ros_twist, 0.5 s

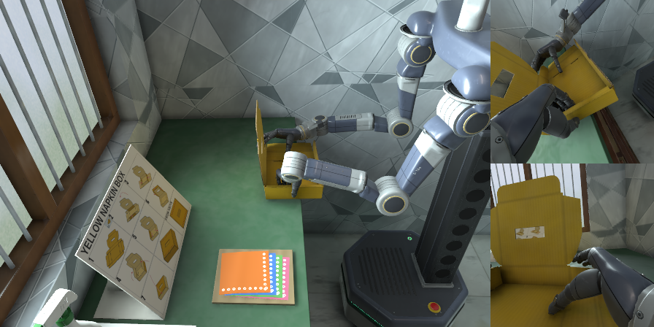R 573 -105 837, 50 71 -50, 82 -20 53, 96, tips 28 -11 122, 21 99 126, 4 107 125, -12 106 122, -28 104 102. L 503 116 834, 0 0 -100, -8 100 0, 9, tips 15 -36 123, 21 -60 125, 4 -61 124, -12 -63 120, -27 -61 109. Base. Camera 560 1091 1730, 8 -78 -62, -100 -6 -6

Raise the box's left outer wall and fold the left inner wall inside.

right_twist: {linear: {x: 0.000, y: 0.000, z: 0.000}, angular: {x: 0.00, y: 0.00, z: 0.00}}
right_gripper: {position: 0.096}
right_thumb: {thumb_x: 0.000, thumb_y: 0.000, thumb_z: 0.000}
right_index: {index_x: 0.000, index_y: 0.000, index_z: 0.000}
right_middle: {middle_x: 0.000, middle_y: 0.000, middle_z: 0.000}
right_ring: {ring_x: 0.000, ring_y: 0.000, ring_z: 0.000}
right_little: {little_x: 0.000, little_y: 0.000, little_z: 0.000}
left_twist: {linear: {x: -0.001, y: 0.003, z: 0.001}, angular: {x: -0.29, y: -0.03, z: 0.00}}
left_gripper: {position: 0.000}
left_thumb: {thumb_x: 0.000, thumb_y: 0.000, thumb_z: 0.000}
left_index: {index_x: 0.000, index_y: 0.000, index_z: 0.000}
left_middle: {middle_x: 0.000, middle_y: 0.000, middle_z: 0.000}
left_ring: {ring_x: 0.000, ring_y: 0.005, ring_z: 0.000}
left_little: {little_x: 0.001, little_y: 0.003, little_z: -0.001}
cmd_vel: {linear: {x: 0.000, y: 0.000}, angular: {z: 0.000}}
